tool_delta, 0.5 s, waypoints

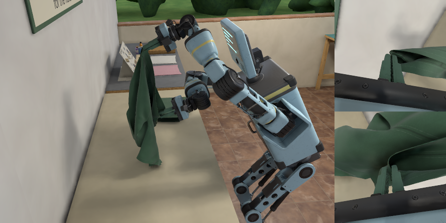R -47 672 1283, -92 38 9, -36 -92 13, 8. L -102 336 1270, -90 43 1, 43 88 21, 2. Base. Camera 1764, -1 46 89, 100 3 0

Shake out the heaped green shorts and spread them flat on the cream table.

R450524498501505469498 L472490490499497475498 B500500500
